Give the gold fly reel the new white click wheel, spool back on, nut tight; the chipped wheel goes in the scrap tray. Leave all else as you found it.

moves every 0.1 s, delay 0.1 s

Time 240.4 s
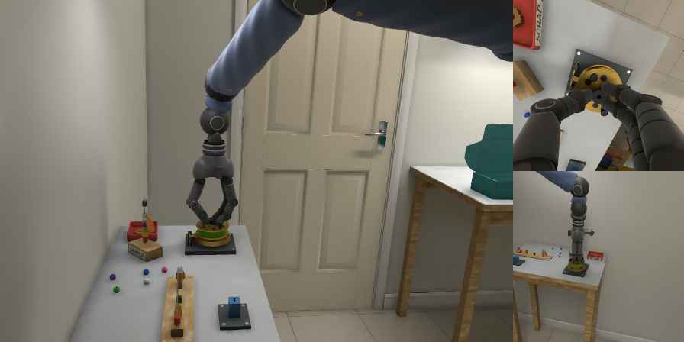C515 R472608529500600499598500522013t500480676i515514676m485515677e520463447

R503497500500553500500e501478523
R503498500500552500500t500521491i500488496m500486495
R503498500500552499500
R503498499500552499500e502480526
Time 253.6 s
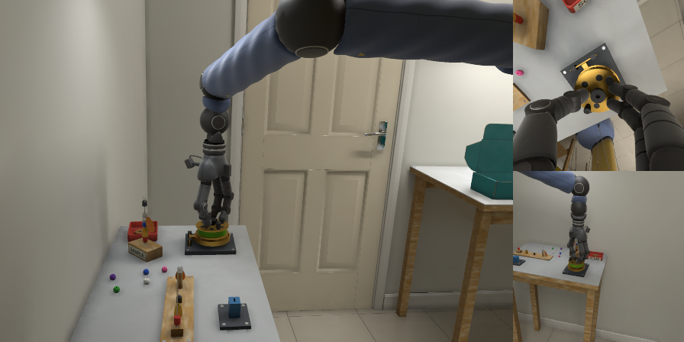C515 R473607529500600500527500596031t500472676i515526678m485526678e521487436

R501498499500451500500
R501498500500451500500
R502499500500451500500
R501498500500451501500
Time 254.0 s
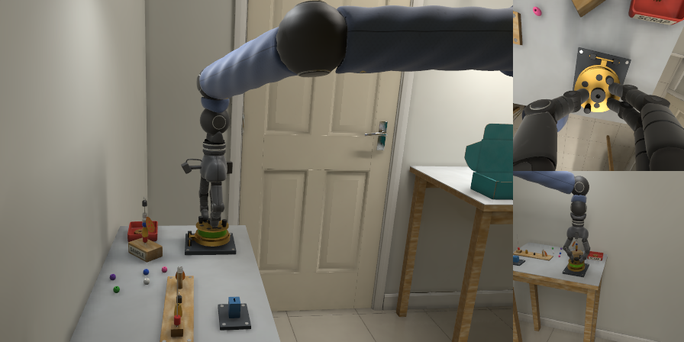C515 R473608529501600501455500589031t500472676i515526678m485526678e521495434

R501498499500451501500e500518504
R502498499500451500500
R502498499500451500500e500513505
R502499500500457500500e498494506
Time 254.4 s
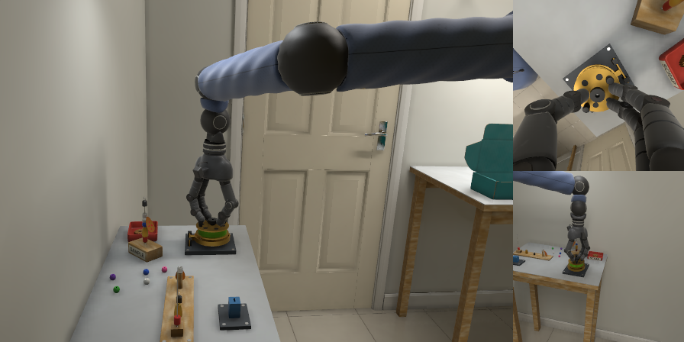C515 R473608529500600500406500535031t500472676i515526678m485526678e522502433

R501498500500466500500e496478508
R501497499500481500500e497482507
R501497499500493500500
hold
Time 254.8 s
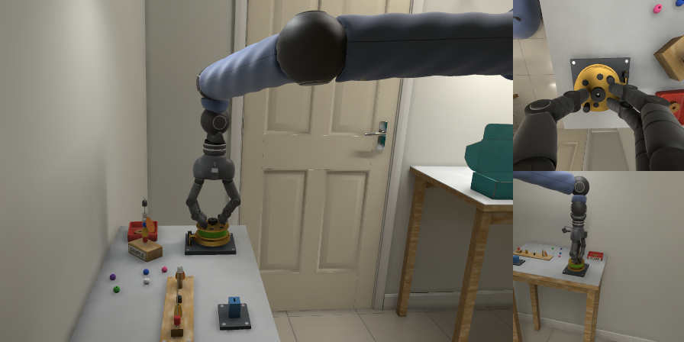C515 R473607529500600500400500494031t500472676i515526678m485526678e521495434

hold
R502499500500501500500t500502500i500498500m500497500e499497505
Rt500509500i500490500m500495500e498491507
R502497500500502500500m500495500
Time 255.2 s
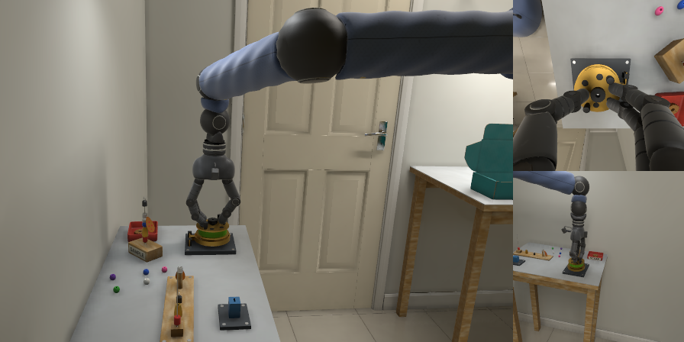C515 R473608529500600500400500494029t500473676i515526678m485525678e521492435

R501497499500503500500t500504500i500496500m500495500
R501499499500504500500t500498500i500497500m500495500
R500499499500507500500t500506498i500497499m500497499
R501498499500514500500t500517494i500488496m500490496
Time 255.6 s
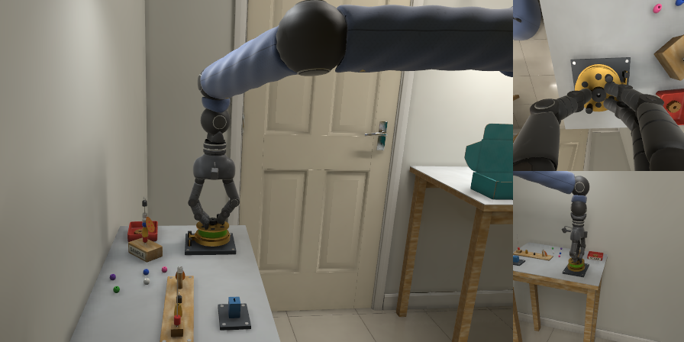C515 R473608529500600500400500499020t500476677i515518678m485519678e521491435

R501498500500522500500t500527488i500482492m500484492
R501497500501533500500t500527488i500482492m500484493e498488507
R500497499501544500500t500524489i500483493m500489496
R500497499500549501500t500523490m500491497
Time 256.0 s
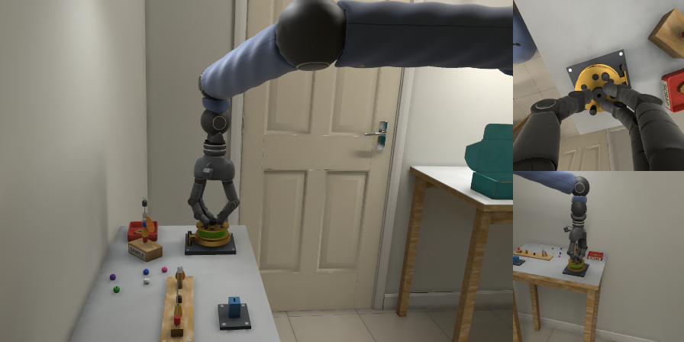C515 R473608529501600500408501539012t500480676i515516677m485513675e521486436

R500497500500550501500t500522491i500484494e498481511
R500497500500551500500m500492497
R500497500500551500500t500520492i500486495m500493498
R500497501500550500500t500519492e497479516
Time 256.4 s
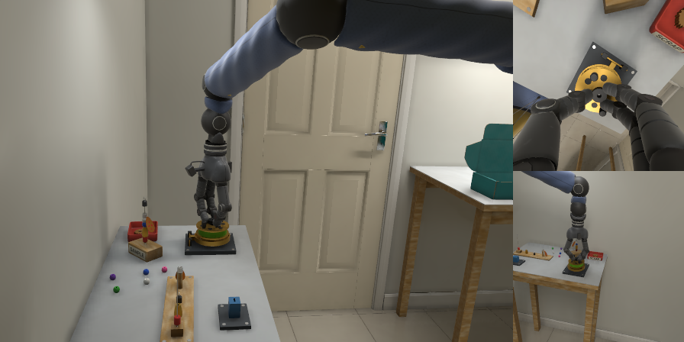C515 R473608528500600500460500591012t500480676i515516677m485514676e520477439

R500497501500550500500t500517493i500488495m500495498
R500498501500551500500
R501497501500552500500t500516494i500489496m500495498e499480519
R501497501501553500500i500488496
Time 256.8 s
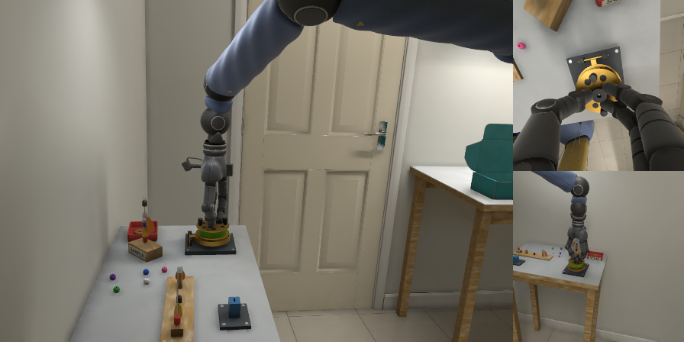C515 R473608528500600499533501594013t500480676i515516677m485514676e520467445

R501498501501553500500t500517493e500478522
R502498501500553500500
R502498502500553500500
R502498502500553499500e501481525
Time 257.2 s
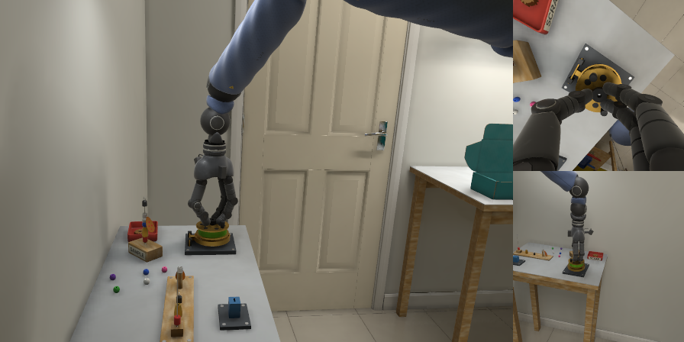C515 R472608528500600499591501542013t500480676i515516677m485514676e521456452

R503498501500553499500
R503498501501553500500e503479527
R504498501501554500500
R504498500500553500500
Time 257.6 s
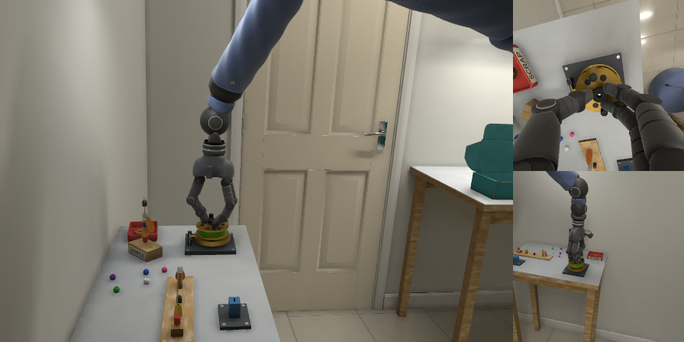C515 R472608529500600500594500465013t500480676i515517678m485514676e523445462

R504498500500553499500
R504498500500553499500
R504498499500553500500e505486535
R504498499500553500500e506487536
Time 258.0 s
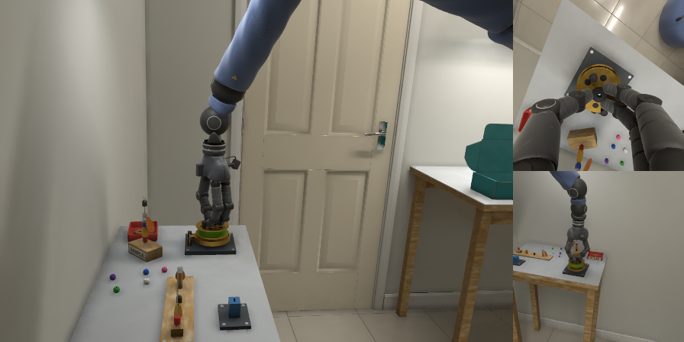C515 R472608529500600500541500409013t500480676i515517678m485515676e526436474

R504498499500553500500t500516494m500495498e506491535
R504498498500552499500e505495530
R503498498500550499500e501501518
R503498498500548500500t500515494e498505507
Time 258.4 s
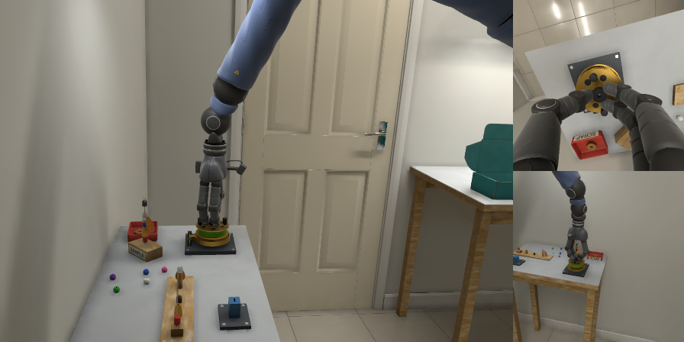C515 R472608529500600500465500406013t500480676i515517678m485515676e529431484

R503498497500548500500e498506503
R502498497500546500500t500514494i500488495m500495498e497508503
R502498497500540500500e497508503
R502498498500530500500e497507503
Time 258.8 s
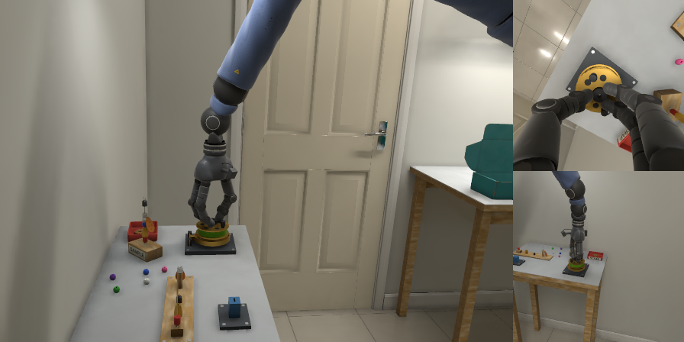C515 R473608529500600501413500450013t500480676i515517678m485515676e529431484

R502498498500516500500
hold
hold
hold
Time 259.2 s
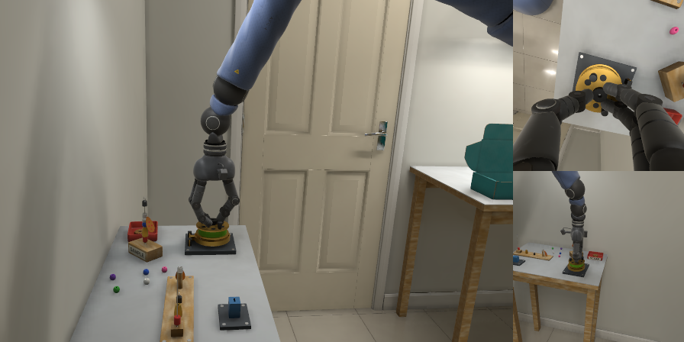C515 R473608529500600501405500470013t500480676i515517678m485515676e529431484

R501499498500498500500t500506498i500495498m500498499
R501499498500495500500t500499500i500501500m500501500e495511495
R501499498499491500500t500498500i500502500m500502500e493515487
R501499498499483500500t500497500i500503500m500503500e490522474
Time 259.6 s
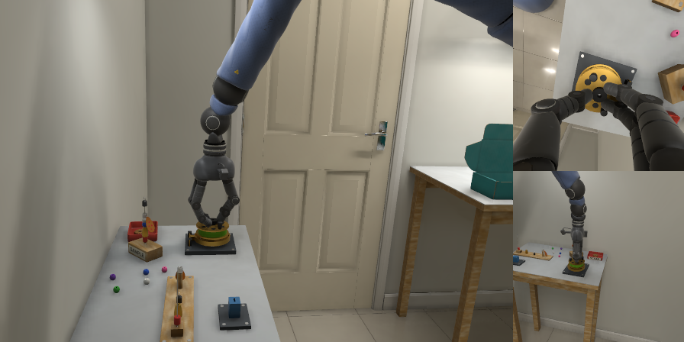C515 R473608529500600500407500463016t500478676i515518678m485516676e528433481

R502499498500474501500t500497500i500504500m500505500e488528464
R502499499500461501500t500495500i500507501m500507501
R502499500500451500500t500495500i500508501m500507501
R502499501500447500500t500495500i500507500
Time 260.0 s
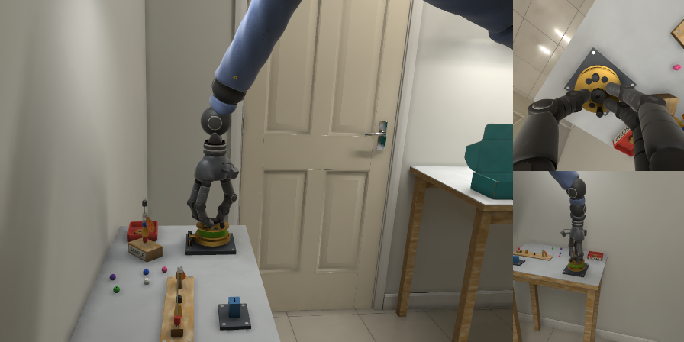C515 R473608529500600500441500420027t500474676i515524678m485523677e524442465

R502499500500446500500t500497500i500504500m500503501
R501499500500446501500
R501499500500446501500i500502500
R501499499500446500500t500504499i500498499m500498499
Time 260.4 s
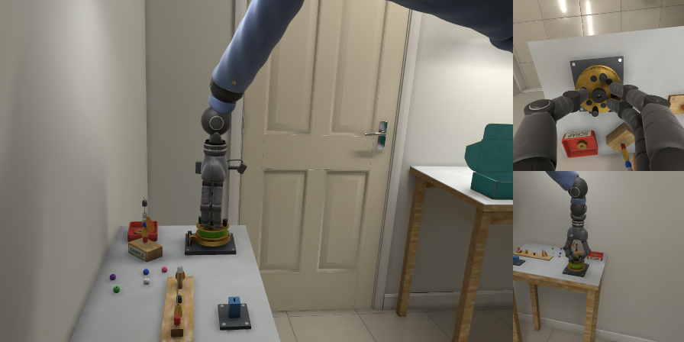C515 R473608529499600500518500402033t500471676i515527678m485525678e522452454

R502499500500447500500t500508498i500494499m500495499
R502499500500448500500t500512497i500491498m500492498
R502498500500448500500t500509498
R501498499500449501500t500495502i500503501m500505501
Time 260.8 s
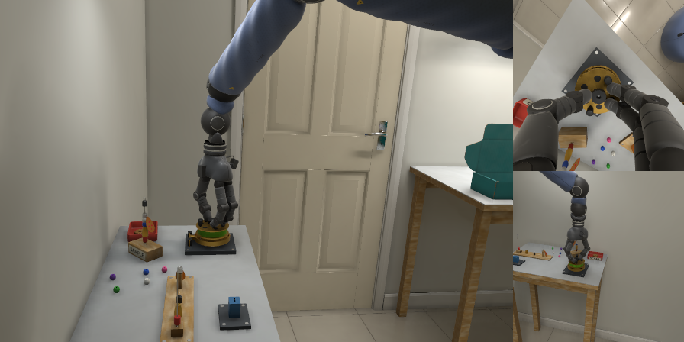C515 R473608529500600500583500444019t500478675i515520676m485519676e520464446

R501498498499449501500t500493502
R502498498500452500500t500492502m500508502e498518499
R502499500500456500500t500496501m500503501
R501499501500458500500e498518501
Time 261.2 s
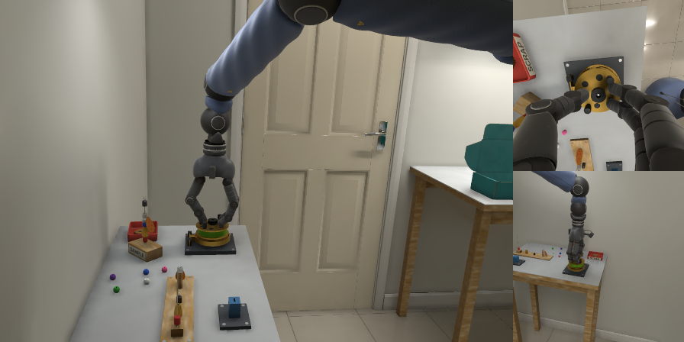C515 R473608529500600500599500513032t500471677i515525678m485526678e520472442

R501499501500454501500t500501500
R501499500500450501500
R501499499500449500500
R501499499500450500500
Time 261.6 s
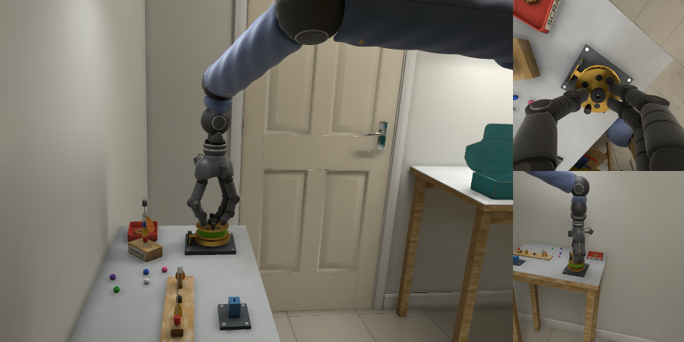C515 R473608529500600500565500576032t500472677i515526678m485526678e520481438

R502499500500450500500
R502499500500451501500e499521501
R501499500500451501500t500501500
R501498500500451500500
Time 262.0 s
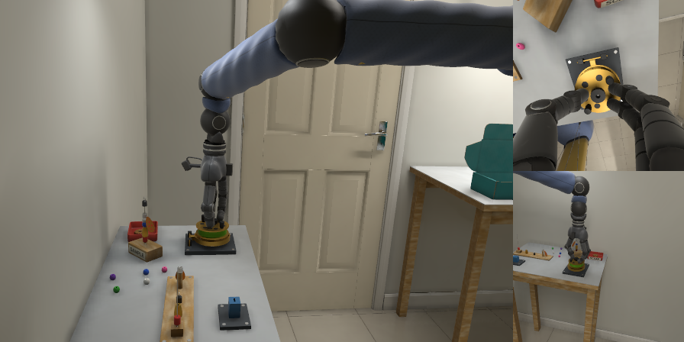C515 R473608529500600500496500600031t500472677i515526678m485526678e521490435

R501498499500451500500e500519503
R501499500500451501500
R501498500500452501500
R502498500500452500500
